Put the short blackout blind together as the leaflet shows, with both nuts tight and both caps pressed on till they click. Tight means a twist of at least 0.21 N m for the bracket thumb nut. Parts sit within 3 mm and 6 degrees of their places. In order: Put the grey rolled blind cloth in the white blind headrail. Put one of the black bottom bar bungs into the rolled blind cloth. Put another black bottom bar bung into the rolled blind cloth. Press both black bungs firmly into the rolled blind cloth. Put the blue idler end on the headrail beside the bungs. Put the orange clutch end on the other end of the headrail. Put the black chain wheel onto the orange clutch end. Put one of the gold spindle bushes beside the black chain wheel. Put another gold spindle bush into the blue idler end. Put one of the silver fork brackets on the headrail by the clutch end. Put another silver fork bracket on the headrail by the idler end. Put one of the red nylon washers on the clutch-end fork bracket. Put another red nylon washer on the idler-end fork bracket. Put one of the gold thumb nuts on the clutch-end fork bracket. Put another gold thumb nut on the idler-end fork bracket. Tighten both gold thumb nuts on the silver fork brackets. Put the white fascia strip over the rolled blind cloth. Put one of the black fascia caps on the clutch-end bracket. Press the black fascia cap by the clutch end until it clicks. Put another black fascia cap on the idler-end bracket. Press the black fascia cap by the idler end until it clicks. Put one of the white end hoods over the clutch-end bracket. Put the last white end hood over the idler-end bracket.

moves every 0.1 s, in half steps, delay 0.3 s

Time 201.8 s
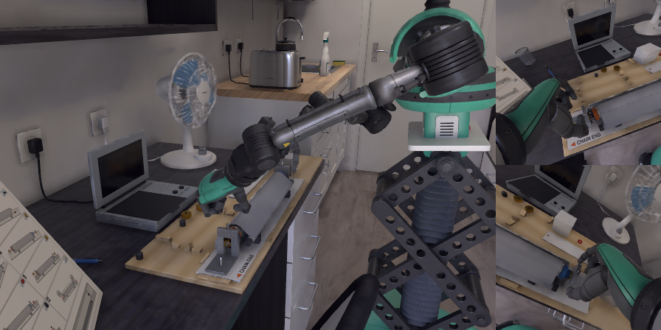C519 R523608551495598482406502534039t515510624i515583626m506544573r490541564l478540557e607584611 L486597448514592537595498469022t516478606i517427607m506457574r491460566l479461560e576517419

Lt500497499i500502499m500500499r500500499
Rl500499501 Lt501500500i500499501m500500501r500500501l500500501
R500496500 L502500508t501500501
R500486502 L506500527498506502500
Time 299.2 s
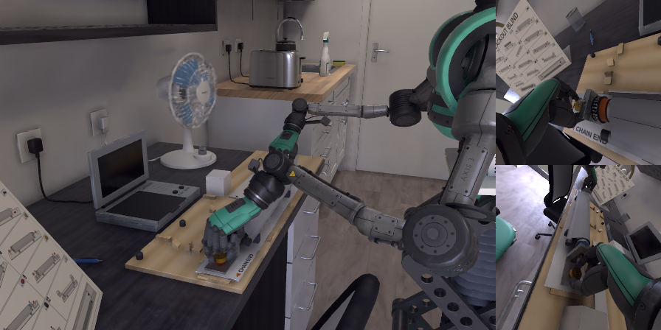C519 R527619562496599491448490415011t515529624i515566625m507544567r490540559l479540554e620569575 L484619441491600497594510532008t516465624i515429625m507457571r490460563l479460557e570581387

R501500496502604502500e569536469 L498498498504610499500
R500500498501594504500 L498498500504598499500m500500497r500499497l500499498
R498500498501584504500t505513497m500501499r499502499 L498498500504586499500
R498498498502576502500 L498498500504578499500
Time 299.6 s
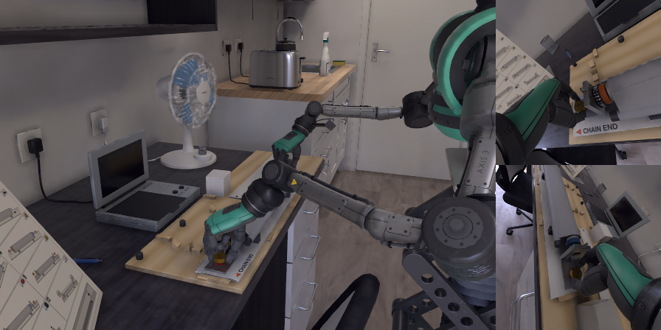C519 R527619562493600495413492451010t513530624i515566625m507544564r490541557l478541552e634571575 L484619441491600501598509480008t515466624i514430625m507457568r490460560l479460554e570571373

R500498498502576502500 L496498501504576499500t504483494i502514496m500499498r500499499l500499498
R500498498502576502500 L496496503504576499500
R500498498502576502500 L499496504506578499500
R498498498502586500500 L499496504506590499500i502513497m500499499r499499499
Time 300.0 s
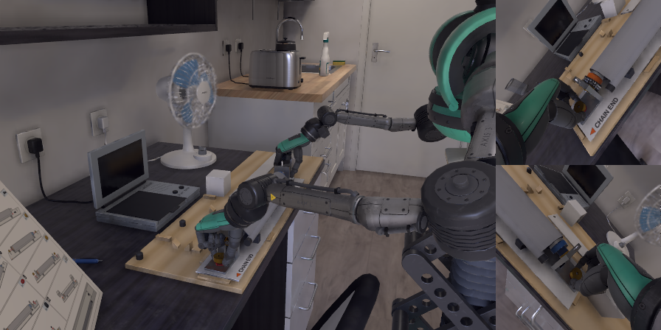C519 R527619562491600501401491510011t513529624i515565625m507545562r490542556l478541551e640580565 L484619440494600506567508426008t513467625i514431625m507457565r490459558l478459552e563556364

R498498498502602500500e428530409 L501496506504606499500
R498498498502582502500 L502494508504584497500
R500498498502540502500e468504476 L504494507504542497500
hold
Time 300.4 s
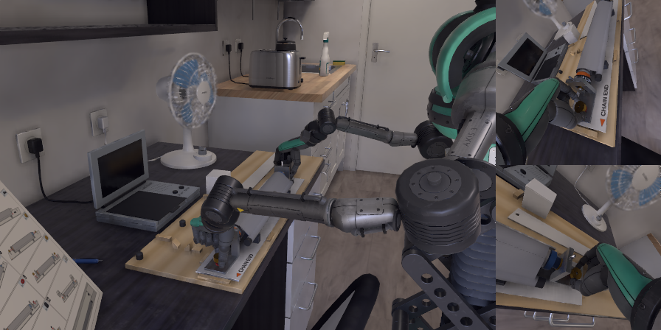C519 R527619562493600506421491561011t514529624i515565625m507545562r490543556l478541551e634589549 L483619439499600509518509402009t515467625i515431625m507455563r490458557l478459551e556559372

Rt505514496i502486496
L506496507500502498500
hold
hold
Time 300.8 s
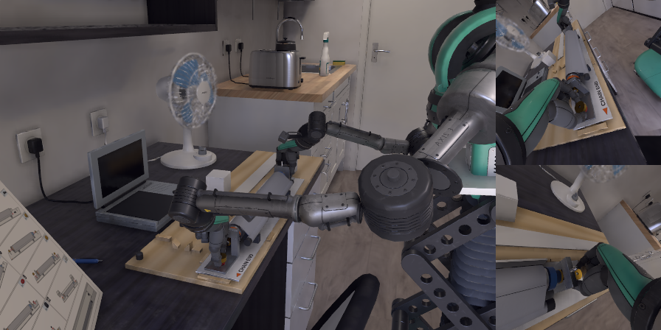C519 R527619562495600509448490585011t514529624i515565625m507545562r490543556l478541551e627591542 L482619439502599510481511402010t516468625i515432625m507455563r490458556l478458551e549560381

hold
R500498500
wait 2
R500498500500494500500t502507498i501493498 L504494507500494500500t501491498i501506499
R500498500500482500500t501500500i500499500 L502494508500482500500t501500500i500501500
R502498502500448500500t500499500i500501500 L503496505498446500500t500501500i500499500e536492449
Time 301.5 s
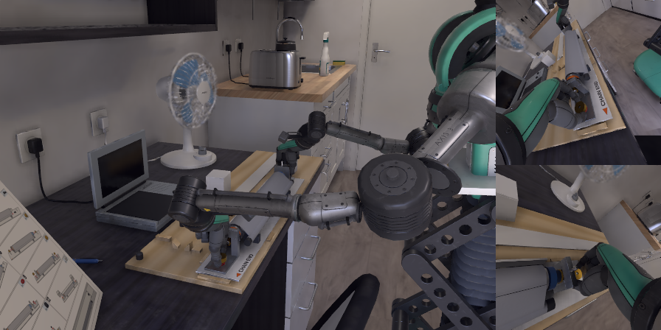C519 R527619562496600509448490585011t514529624i515566625m507545562r490543556l478541551e626591542 L482619439503599510481510402010t515468625i515432625m507455563r490458556l478458551e548560382

R502500502498414500500t500499500i500501500 L505498503498412498500t500500499i500497500
R505500503498406500500t499498500i500502500 L509498502498402498500t500500499i500496500
R505498503498414500500t499498500i500503500 L507500503498410500500t500501500i500496500
R503500504498420498500t499497500 L505502505498418500500t500507500i500496500m500501504r500500503l500501503e540494465
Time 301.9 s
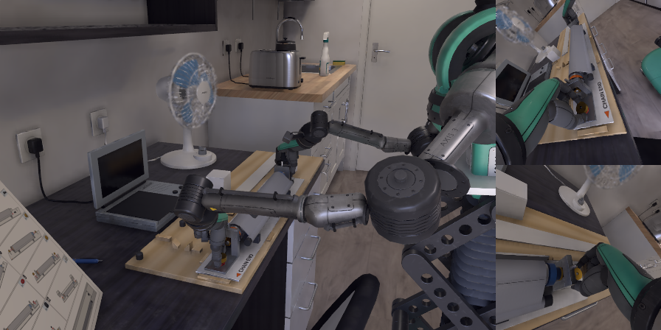C519 R526619562495600508434490575013t515528624i515567625m507545562r490543556l478541551e630590545 L482619440500600509497509400014t516472625i515433625m507455563r490458556l478458551e552560377

R501502504498420498500t500497500i500502500m500499505r500500503l500500503 L505502505500420502500t500507499i500499500m500502507r500501504e544528487
R501502504498420498500m500498507r500499504l500499503 L505500505500418502500t500505499i500501500m500502507r501503504l501502506
R501498504498418500500t501498500m500498508r500498507l501498506 L503500504498414502500t500501500m500500506r500501505l500501504e540566526
R501498506498410500500m500500506r500499504 L500498502496404503500m500500505r500500504l500500503
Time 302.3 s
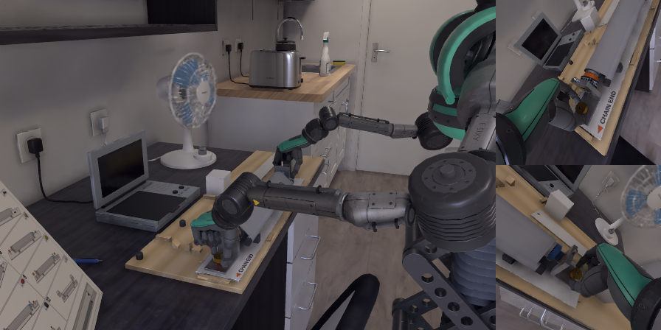C519 R527619562491600503403491523017t514525624i515570625m507545562r490543556l478541551e639582562 L483619440496600507557508418018t515474625i515428625m507455563r490458557l478459551e561556365

R502500508498402498500m500501505r500501503l500500503e444472524 L502500500496394501500m500500502r500499503l500500502
R500500508496394499500m500500502r500500502l500500502 L502500500496388501500m499500502r500500502
R498498502496400499500m500500502r500500502 L503498504496394501500r500500502l501500501
R498496500496436501500 L503498504496432501500l501500501
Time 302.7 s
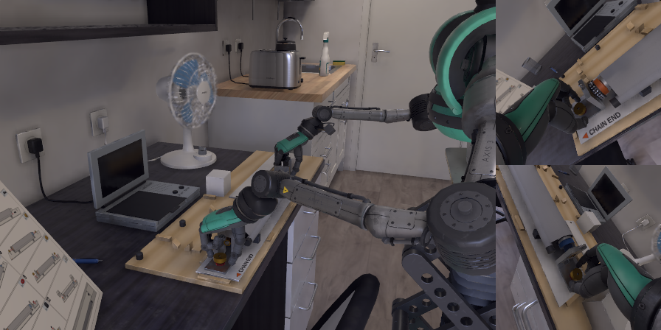C519 R527619562492600497407492464019t515523624i515571625m507543571r490541562l479539557e636571575 L483619442492600504593509465021t515478624i515428625m507457572r490460563l478460557e570568370

R500498498498474500500r500500501l501500501 L502498502496472501500r500500501
Rr500499501
Ll500500501
R500498500r500499501 L502498498500500500500
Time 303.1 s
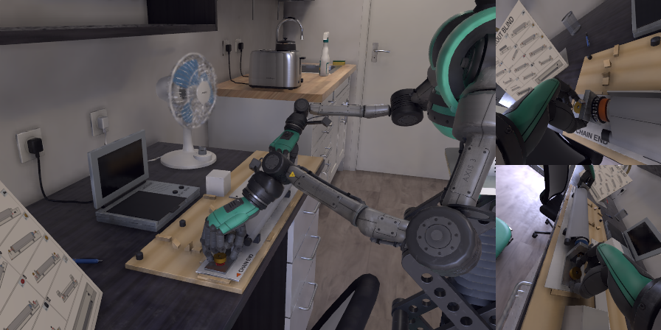C519 R527619562495599491446490416019t515523624i515571625m507543574r490541565l478539559e621568575 L483618442491600498595509529021t515478625i515428625m506457574r490459565l479460558e571582388

Ri500501500
L500500500i500502500
hold
hold
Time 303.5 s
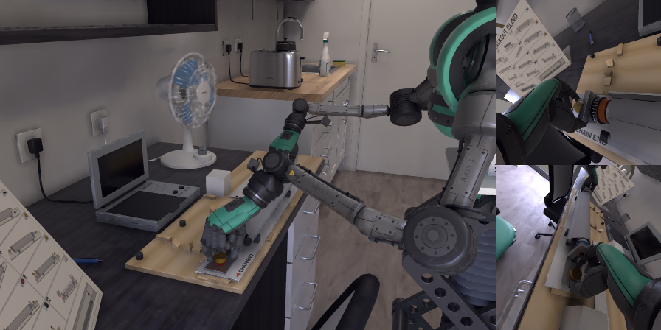C519 R527619562495599491448490415019t515523624i515570625m507543574r490540566l479539559e621568575 L484618442491600496594510532021t515478625i515428625m506457574r490460566l479461559e571582389

Li500502500
L500498498
R502500500i501501500
Li500502500
Li500502500
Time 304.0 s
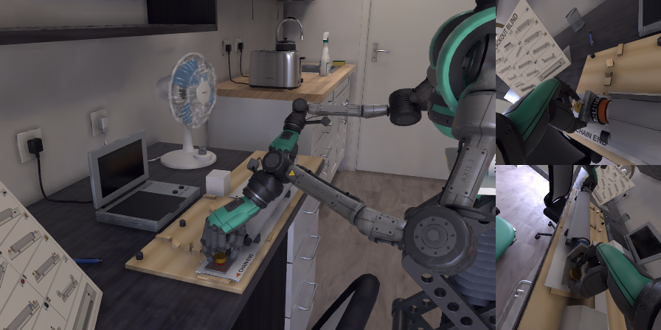C519 R527619562495599491448490415019t515523624i515571625m507543574r490540566l479539559e621568575 L483618442491600496594510532021t515478625i515428625m506457574r490460566l479460560e571582389

Ri500501500
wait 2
Ri499501500
Li500502499
R500498498
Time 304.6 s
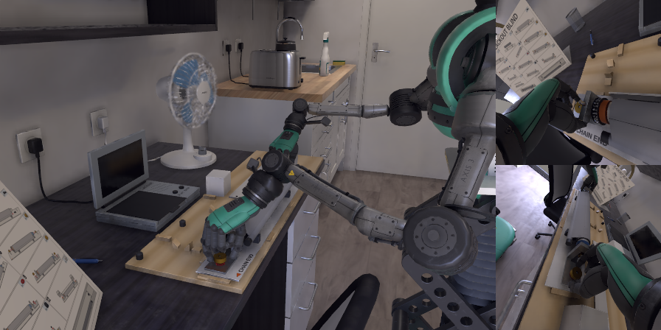C519 R527619562495599491448490415020t515523624i516571625m507543574r490540566l479539559e621568575 L483618441491600496594510532021t515478625i515429626m506457574r490460566l479460560e571582389

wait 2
Rt500503500i500498500 Lt500496500i499500500
Rt500504500i500496500 Lt500494500i500499500
Rt500504500i500496500
Rt500504500i500495500 Lt500495500
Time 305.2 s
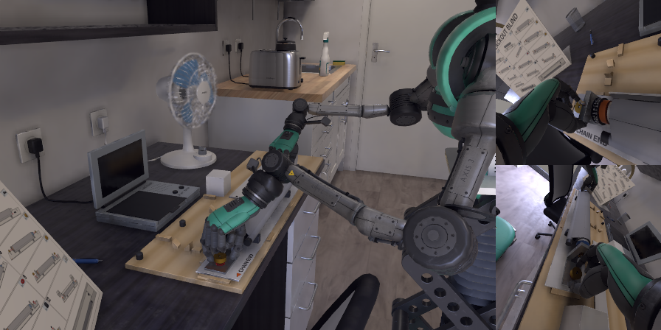C519 R527619562495599491448490415020t515523624i515571625m507543574r490540566l479539559e621568575 L483618441491600496594510532020t515478625i515429625m506457574r490460566l479460560e571582389

Rt500504500i500495500 Lt500495500i500499500
Ri500499500 Lt500495500
Rt500503499i501496499 Lt500496500
Rt501509497i502490497m500500497r500501498l500500498 Lt500497499i500503500
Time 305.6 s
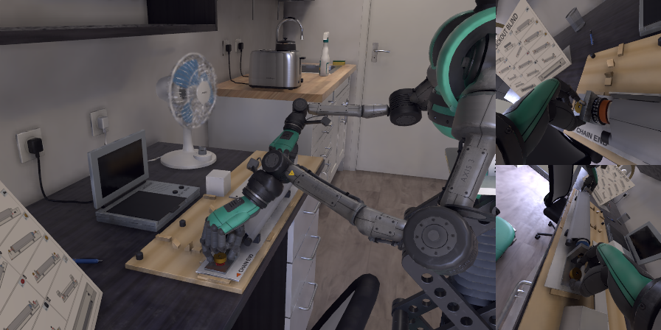C519 R527619562495599491448490415013t515527624i515567625m507543574r490540566l479539559e621568575 L483618441491600496594510532015t515472625i515428625m506457574r490460566l479460560e571582389

Rt501514496i502484495r500500497 Lt501492497i501509499m500500498r500500498l500500498
Rm500500497r500500497l501500497 Lt501486495i501514497m501500497r500500497
R500498500500510500500t501514496m500500497r500500497 L500500500500510500500t501485495i501514497m501500497l501500497
R502500502502550500500m500500497r500500497l501501498 L498500498500550500500t501484495i501514496m500500497r500500497
R502500500502590500500m500500497r500500497l500500498 L497498496502592500500t502487496i502511497m500500497r500500497l501499498e502442402
